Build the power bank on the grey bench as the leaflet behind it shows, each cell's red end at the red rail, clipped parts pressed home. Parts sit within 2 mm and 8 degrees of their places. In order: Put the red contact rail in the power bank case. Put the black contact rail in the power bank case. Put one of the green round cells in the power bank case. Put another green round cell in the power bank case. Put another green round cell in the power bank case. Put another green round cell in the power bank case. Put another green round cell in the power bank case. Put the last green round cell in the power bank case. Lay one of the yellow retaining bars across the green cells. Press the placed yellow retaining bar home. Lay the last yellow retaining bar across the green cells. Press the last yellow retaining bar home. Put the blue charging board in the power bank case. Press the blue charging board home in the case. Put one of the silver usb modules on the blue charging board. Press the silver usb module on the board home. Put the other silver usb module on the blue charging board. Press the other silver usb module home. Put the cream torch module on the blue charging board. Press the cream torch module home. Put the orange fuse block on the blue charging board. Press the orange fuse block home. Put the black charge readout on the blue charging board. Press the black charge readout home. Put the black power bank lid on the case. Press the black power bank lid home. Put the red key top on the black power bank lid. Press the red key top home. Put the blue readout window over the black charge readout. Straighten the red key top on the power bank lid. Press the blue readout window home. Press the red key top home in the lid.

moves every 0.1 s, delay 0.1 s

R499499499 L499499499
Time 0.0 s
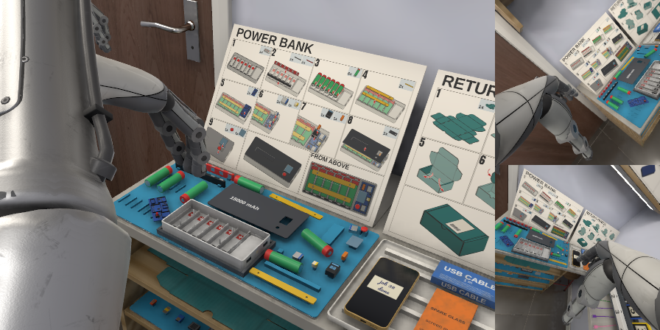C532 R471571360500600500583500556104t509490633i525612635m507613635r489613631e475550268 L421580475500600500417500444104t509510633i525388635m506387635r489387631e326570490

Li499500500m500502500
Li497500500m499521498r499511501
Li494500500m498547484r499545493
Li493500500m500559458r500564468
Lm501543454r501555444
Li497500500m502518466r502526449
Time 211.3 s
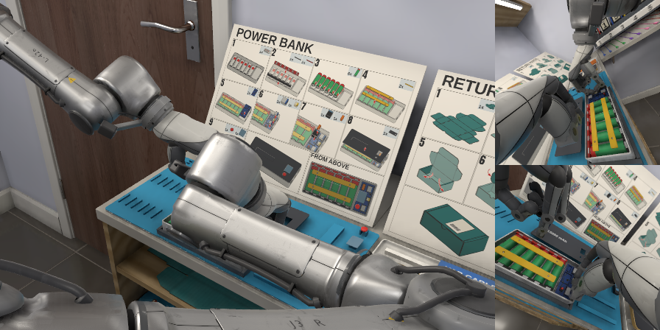C532 R502641415491600500562505579000t518542623i520559624m507548570r489545562e543590322 L483630437524597491409526534000t522453587i519448634m506453580r489457572e370551464

hold
R500500499 L499500498
L499500497
hold
R500499499
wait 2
R499500498502501497500
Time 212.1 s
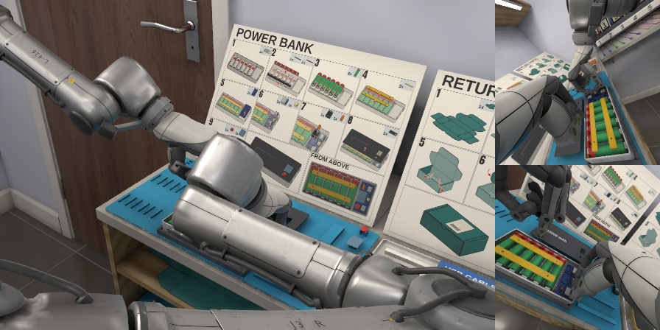C532 R502641415491600500562505579000t518542623i520559624m507548570r489545562e543590322 L483630437524597491409526534000t522453587i519448634m506453580r489457572e370552464

R499501498504502495500
R499501499503501496500
R500502499
R500502499
hold
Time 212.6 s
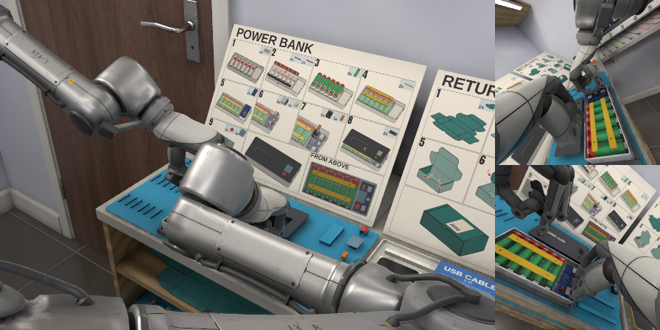C532 R503642415496600504563499578000t518542623i520559624m507548570r489545562e543592322 L483630437524597491409526534000t522453587i519448634m506453580r489457572e370552464

R499500499
hold
hold
hold
Rt501503499i500498499
Rt500499500i500499500
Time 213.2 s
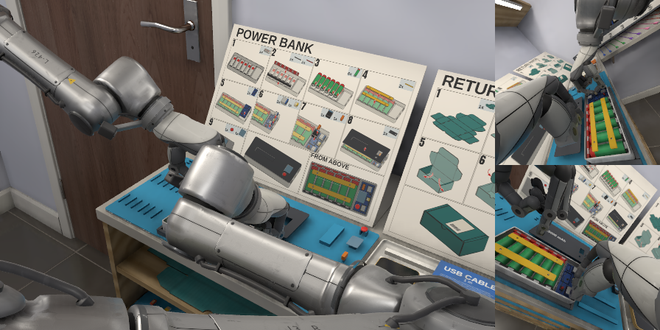C532 R502643415496600504563499578000t518542623i520559624m507548570r489545562e543592322 L483630437524597491409526534000t522453587i519448634m506453580r489457572e370552464

Ri500501500
hold
Rt500498500i500502500
Ri500502500
Rt499494500i499504500
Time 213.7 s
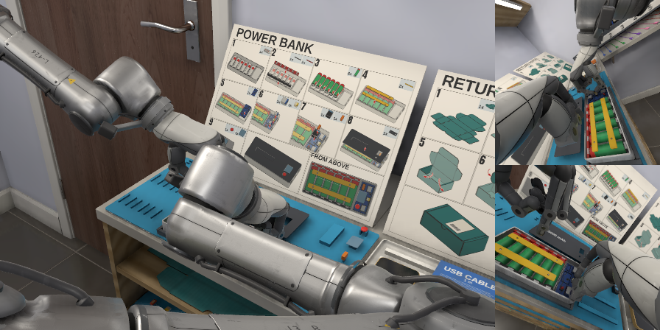C532 R502643415496600504563499578000t518541622i519561624m507548570r489545562e543592322 L483630437524597491409526534000t522453587i519448634m506453580r489457572e370552464

Rt499494500
hold
Rt499496500i500501500
R500499499
R500498499
R500496499i500499499m500499510r500499509 L502499494500498499500
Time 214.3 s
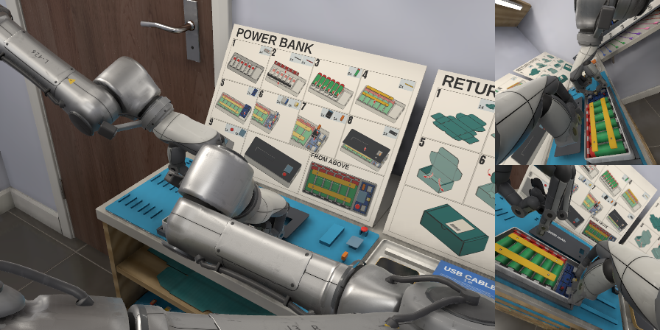C532 R502643415496600504563499578005t517535622i519564624m507548570r489545562e543592322 L483630437524597491409526534000t522453587i519448634m506453580r489457572e370552464

R500493499t500504499i500496498m500499509r500499508 L506498489499494497500
R502490499t501506499i501495498m500500503r500500503 L511497482499489494500
R506486499501500500500m500500497r500500497 L517496476499484491500
R516486498t500500501i500502501m500500503r500499502e507485490 L522498471498479489500
R527489498502500501500m500499504r500499504 L526500466499475487500
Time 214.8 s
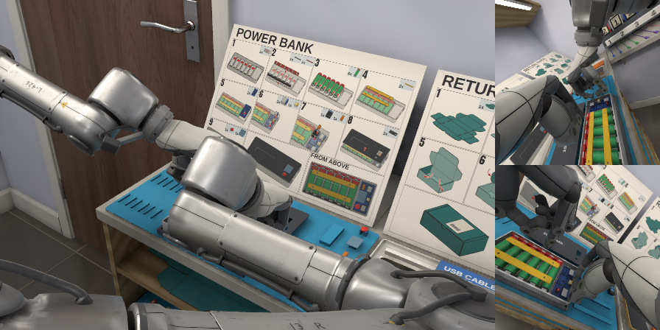C532 R504639415496600505563499578000t518539621i520560622m507547575r489544567e544590321 L488629430532595494407532520000t522453587i519448634m506453580r489457572e366577464

R538492497502499501500 L524505468500476487500e524590462
R545495496503499501500m500501501 L519512474501481489500
R546498497503499501500m500501501 L512516482501488492500
R543501498503499501500 L505516491501494496500
R538503498503500500500 L501512496
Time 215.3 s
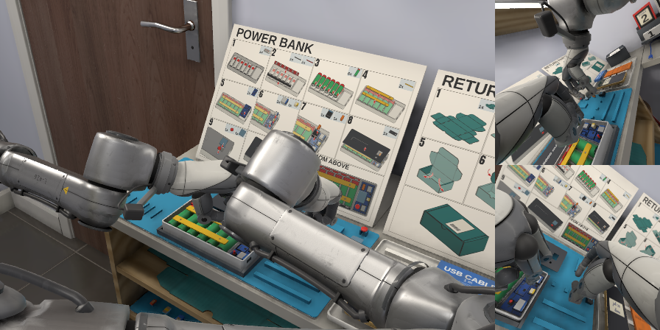C532 R524635414494599508562497579002t517537622i519564624m507547580r489543571e548583308 L500633417548587507414549487000t522453587i519448634m506453580r489457572e375618447

R532505498503500500500
R522508498 L499501499
R511509498501500500500e500501497
R503507499
hold
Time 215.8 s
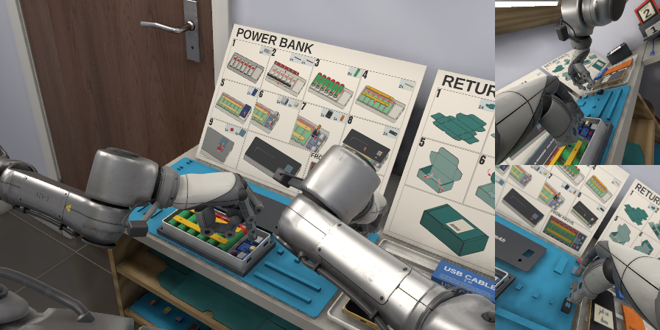C532 R539639413493599511561495579002t517537622i519564624m507547580r489543571e549582301 L501636416549587508414550486000t522453587i519448634m506453580r489457572e375621444

R499500500
hold
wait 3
R498498500 L499498501
R497498500
hold
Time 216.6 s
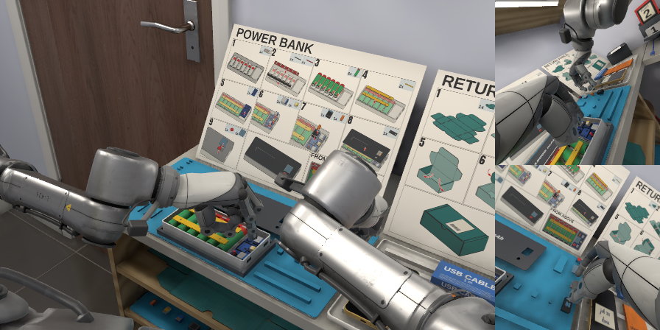C532 R539640414493599512561495579002t517537622i519564624m507547580r489543571e549582301 L501636416549587508415550486000t522453587i519448634m506453580r489457572e375621444

R499499500 L498499500
hold
R499500500 L499500500
R499503500500502500500 L499504500
R499507500500504500500 L498507499
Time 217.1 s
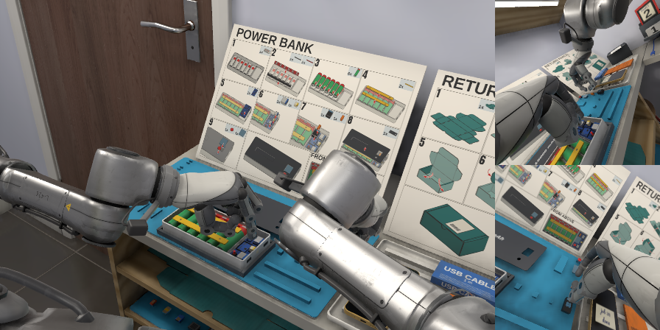C532 R539640414493599512562495579002t517537622i519564624m507547580r489543571e549583301 L501636416549587508415550486000t522453587i519448634m506453580r489457572e375621444

R499508500 L498507499
R499507499 L499506499
R499505499 L499504500
R499503500 L499502500
R499501500
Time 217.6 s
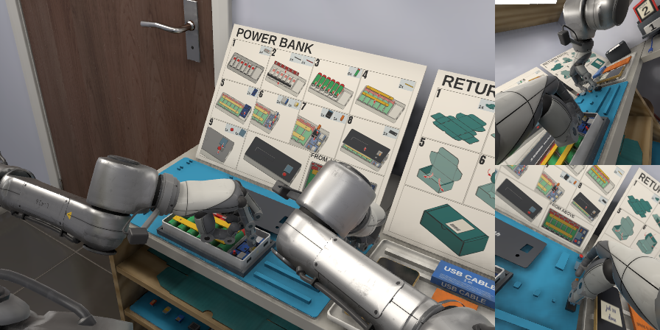C532 R539644414494599512564495577002t517537622i519564624m507547580r489543571e548586301 L500640416549587508414550486000t522453587i519448634m506453580r489457572e374624443

R499501500
hold
hold
hold
Rt501504500i500497500 L499501499
R499498499t501505500i500495500 L498503499
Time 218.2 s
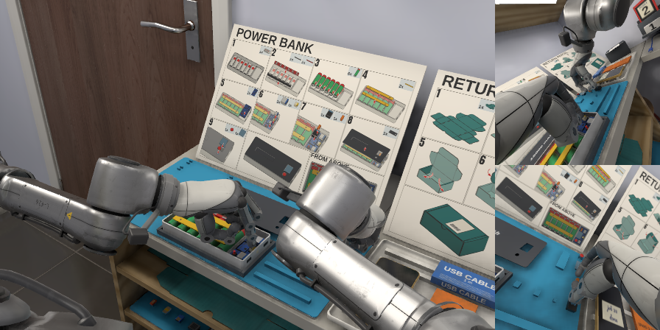C532 R539645414494599512564495577002t517537622i519564624m507547580r489543571e548586302 L500640416549587508415550486000t522453587i519448634m506453580r489457572e374624443

Rt501505500 L498504500
R499498500t500502499i500498499 L498505500i499497501
Rt500505498i501495497m500500498r500500498 L498508500i499497501
Rt500505497i501494496m500500496r500500497 L498510500
Rt500506498i501493497r500500497 L498511500
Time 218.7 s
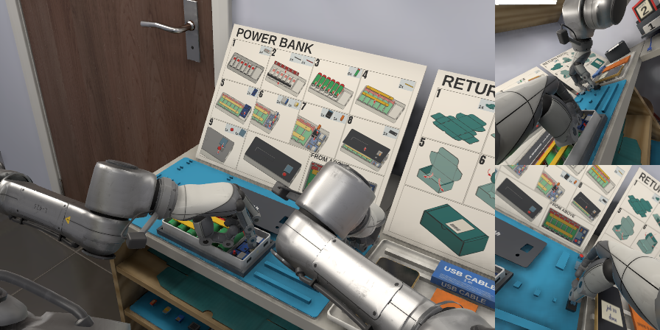C532 R539644414494599512564495577000t518539623i519563624m507547579r489543570e548586302 L500641416550586509415551486000t522453587i518444636m506453580r489457572e373625442

Rt501507498m500500497r500500497 Li500501500
Rt501507498m500500497r500500497 L501506501i501503499
Rm500500497r500500497 L502502501i501505499
L502497501i501506498
Rm500500497r500501497 L502492500i501507498e505491506
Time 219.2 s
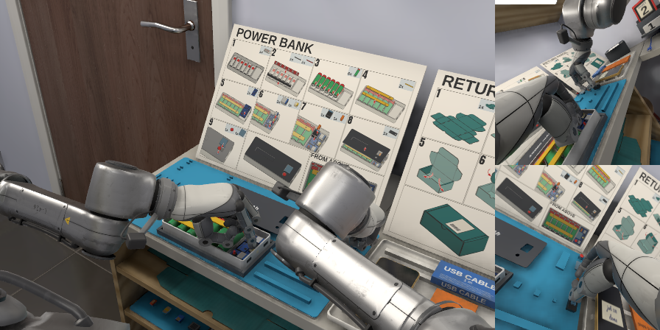C532 R539645414494599512564495577000t518539623i519562625m507547574r489543566e548586302 L500642416550586509415550486000t522453587i518445636m506453580r489457572e372625442

L501489499i501507498e505490507
L499488499i500503499
Rt500507498m500501498r500501499 L498491500i500499500
hold
Li499497501
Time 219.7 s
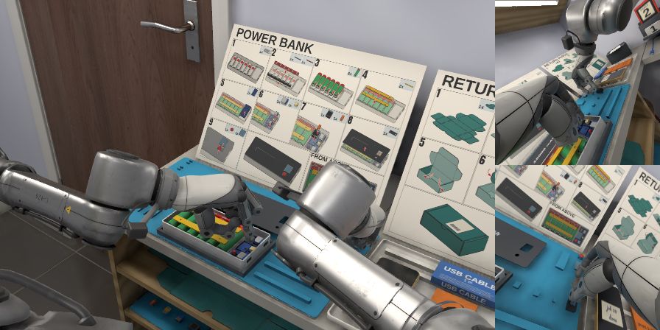C532 R539645414494599512564495577000t518539623i519562625m507548570r489545563e548586301 L500637416549587508415550486000t522453587i519451634m506453580r489457572e374622444

Li500500501
L499499500500501500500
L496498507500504502500i500500501
R498497500 L492495517499508504500
R498496500 L486492528499513506500
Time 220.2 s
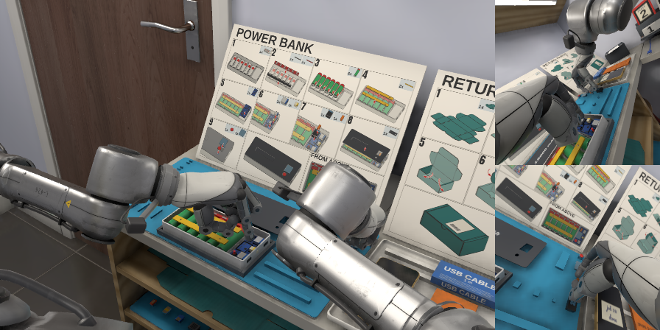C532 R539645414494599512564495577000t518539623i519562625m507548570r489545563e548586301 L499637418548588506413548489000t522453587i519450634m506453580r489457572e374620446

R498493500 L482491535500517508500i500501500
R495488500 L480489541500520510500i500503500
R490484501501500500500 L479488544500521511500i500502500
R482485504502500499500t500507497r500501499 L482488539500517509500i500499500
R474489505502499499500 L486489529501513507500
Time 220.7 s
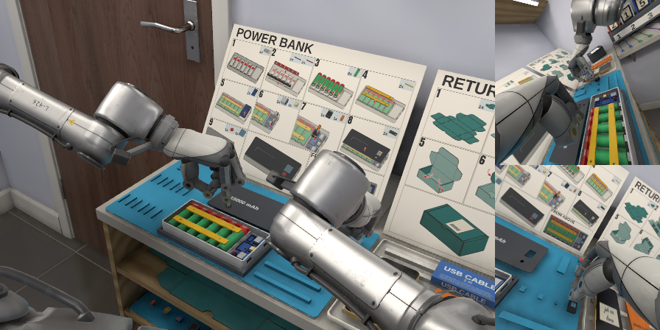C532 R537640414494599513564494577000t518539623i519562625m507548570r489545563e548584302 L491634435534594494408535517000t522453587i519450634m506453580r489457572e366581463

R467492507503499499500e497506515 L490493520501510506500
R459494509504499499500 L492494517501508505500i500501500
R453496510504499499500 L493494516501505504500
R452500510504499499500 L495494510i500501500
R454502510504499498500t500506497e489519527 L496498502501500501500i500499500
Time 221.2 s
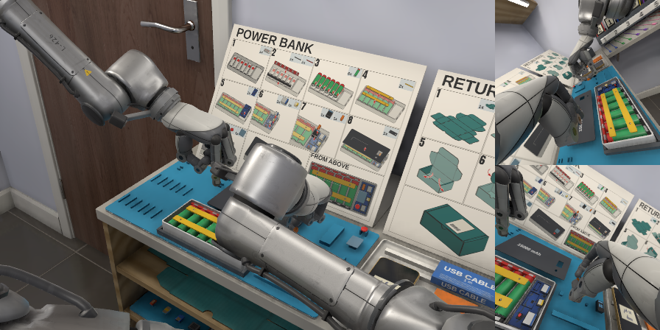C532 R516636419495598519563488577000t518539623i519563625m507548570r489546562e546589310 L485630448525596490410527534000t522453587i519449634m506453580r489457572e380536460

R461505509503499498500t500506497
R471507507502499499500t500506498
R483510503501499500500t500507498 Li500498501
R492509501t500507498
Rt500507498 L500499498
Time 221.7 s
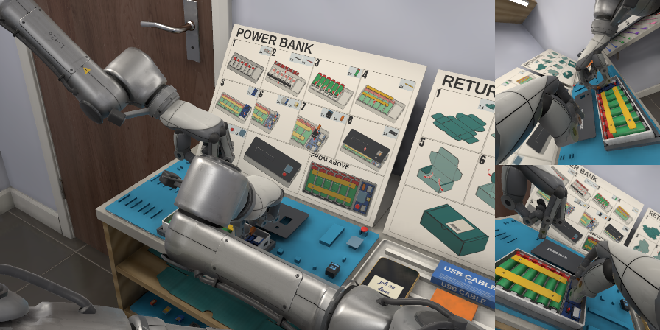C532 R501640423497597523561483577000t518539623i519562625m507548570r489546562e541598321 L485630448525596491410526534000t522453587i519450634m506453580r489457572e380534460

R499500499501500500500t500507498
Rt500507497
Rt500507497
Rt500507497
Rt500506497
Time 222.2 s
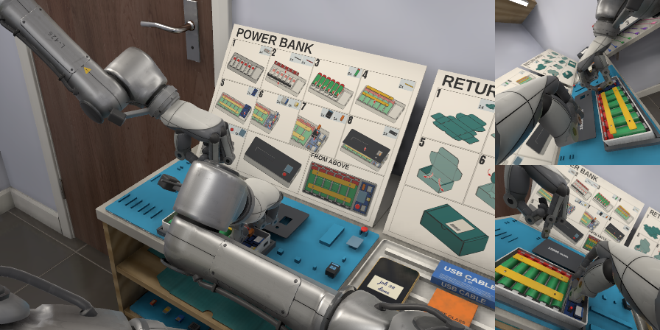C532 R500641423497597524561482577000t518539623i519563625m507548570r489546562e540600320 L485630448525597491410526534000t522453587i519449634m506453580r489457572e381534459

R500500499t500506497 L500500497
Rt500506498
R500499499t500507498
R500499499t500507498
Rt500507498
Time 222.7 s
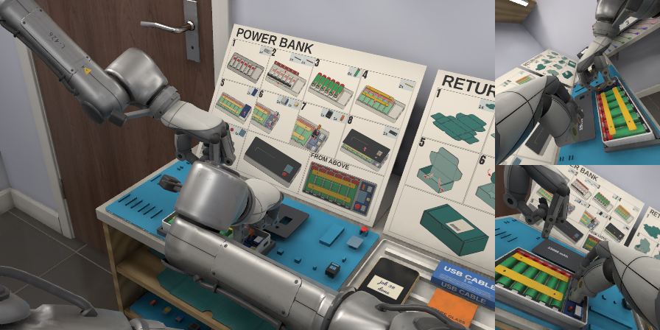C532 R501641423497597524561483577000t518539623i519562625m507548570r489546562e540600320 L485630448525597491410526534000t522453587i519449634m506453580r489457572e381535460

Rt500506498
Rt499506497
R499501499500501499500t499506497
R499502499t499507497
R499503500t499507498
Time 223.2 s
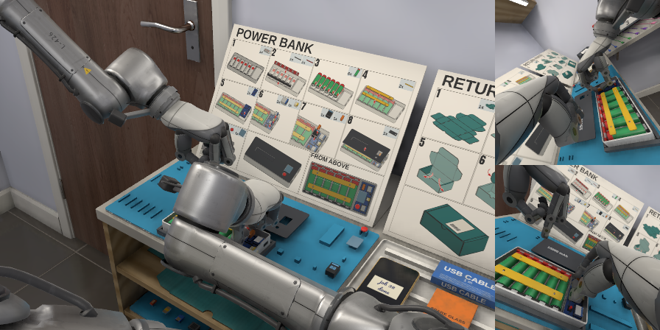C532 R501641423498597524562482577000t518539623i519562625m507548570r489546562e540600320 L485630448525597491410526534000t522453587i519449634m506453580r489457572e381535460

Rt499506498
R500501499t499506498
R500501499t499506498
Rt499507498
Rt499507498
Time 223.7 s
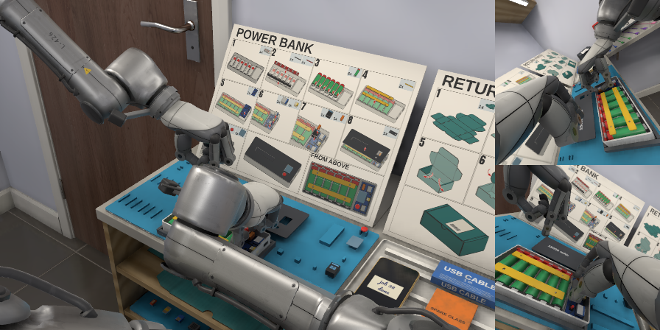C532 R501642423498597524562482577000t518539623i519562625m507548570r489546562e540601320 L485630448525597491410526534000t522453587i519449634m506453580r489457572e381535460

Rt499507498
Rt499505498i501494497
Rt500502499i501498499
Rt500499500i500501500
hold
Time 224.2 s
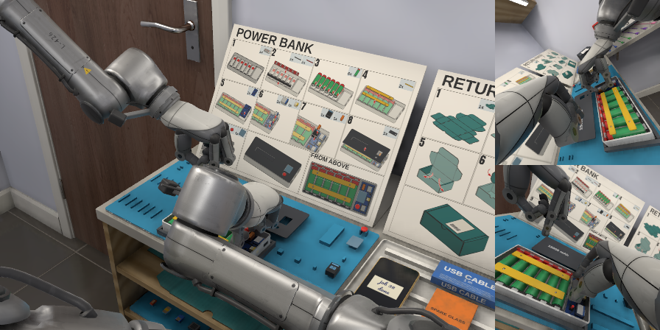C532 R501642423498597524562482577000t518539623i519562625m507548570r489546562e540601320 L485630448525597491410526534000t522453587i519449634m506453580r489457572e381535460

Rt500499500
Rt500498500i500502500
Rt499497500i499504500
Ri499504500
Ri499504501
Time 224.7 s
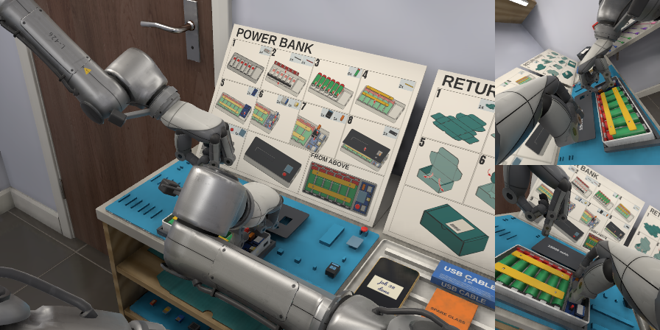C532 R501642423498597524562482577003t517536623i519564624m507548570r489546562e540601320 L485630448525597491410526534000t522453587i519449634m506453580r489457572e381535460

R499498499
R499497499i499503501 L500500498
R500495500 L503499493499500499500
R500493500i500499500m500500502r500499501 L507497486499500496500
R503489497t500501499i500498499m500499506r500498505 L513496476498501493500
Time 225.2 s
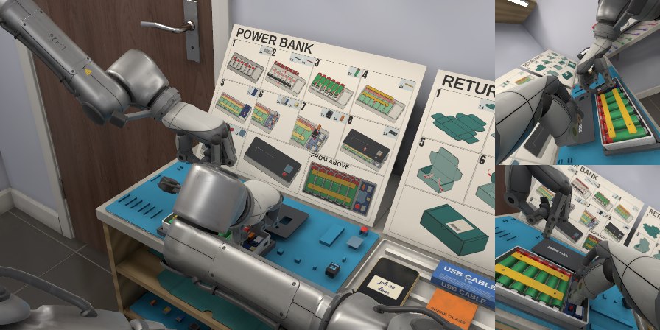C532 R501641423498597524562482577006t517535623i518568625m507548570r489546562e540601320 L486630446526596490410528534000t522453587i519449634m506453580r489457572e380536460

R507485494499500500500i500497499m500499507r500498507e507486495 L517496470497501491500
R517486489498500501500i500498499m500500506r500499506e511480487 L520498465496500489500
R529489484497500501500t500501500m500499504r500499505 L522501464496499488500
R537493479495499502500i500499500m499500502 L520507468496499489500
R541496476495499503500m499500502r500500502 L515514475497500491500
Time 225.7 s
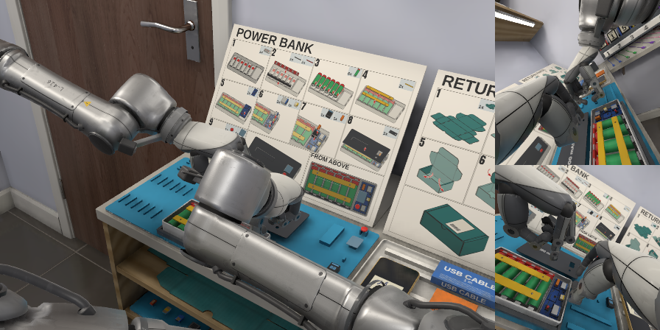C532 R508636419498598522562485577003t517536622i518565624m507547578r489544569e544593314 L496629431539591485415542532000t522453587i519449634m506453580r489457572e372572464

R541499476495500503500 L508517485498500494500
R539501478495500502500e508477470 L503515493
R533503481496499501500 L500509497
R527505485497500501500
R517508490497500501500m500500501
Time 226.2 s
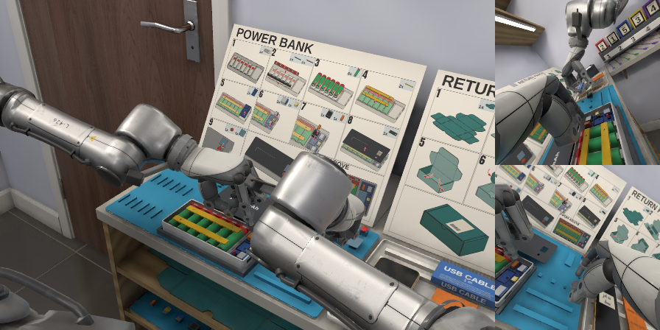C532 R531636406493599512561495579003t517537622i518565624m506547579r489544571e549582297 L501636424547587483419550531000t522453587i519449634m506453580r489457572e372591460

R508509494
R502507498
R500502499
hold
hold
hold
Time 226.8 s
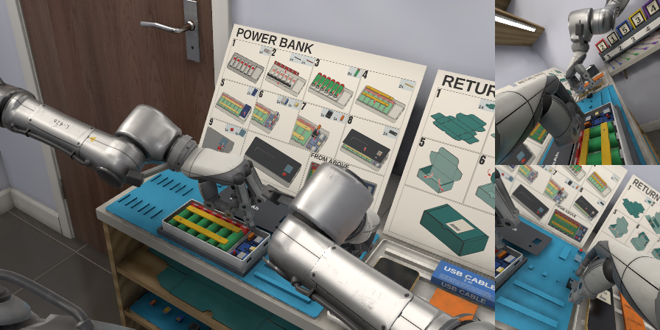C532 R534640404492599510561497579002t517537622i518565624m507546580r489544571e549582293 L501636424547587483419550531000t522453587i519449634m506453580r489457572e372592460

hold
L499499500
R498499501 L498499501
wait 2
L499499499
hold
Rt500497500i500502500 L499500499
Rt499495500i499504500 L499504500
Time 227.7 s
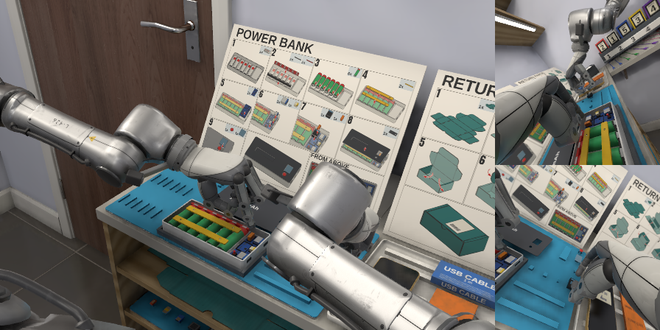C532 R534640405492599510561497579002t517537622i518565624m507546580r489544571e549582294 L500636424547587483419550531000t522453587i519449634m506453580r489457572e372591460

R499500499 L499507500
R499504499500501500500 L499507499
R499507499 L499505499
R499508500 L499503499
R499507500 L499502499
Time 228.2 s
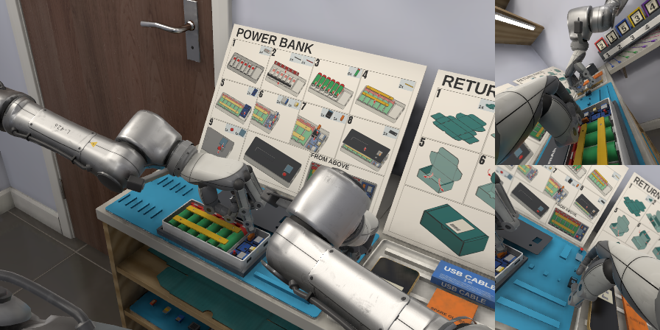C532 R534642404492599510562497578009t517532622i518569624m507547580r489544571e549583294 L501639425547587483419550531000t522453587i519449634m506453580r489457572e372593459

R499505499
R499503499
hold
R500500500
hold
